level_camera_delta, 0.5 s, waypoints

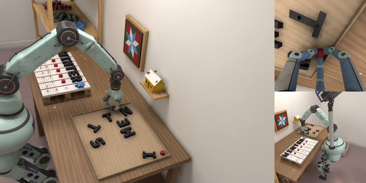R -40 1055 1284, 0 100 0, -39 0 92, 19, tips 0 -17 146, 16 9 146, -15 8 146. Base. Camera 1077, 6 58 81, 100 -9 0

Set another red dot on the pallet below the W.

R492464507500501500485t500508497i490494495m511494495 B500501500
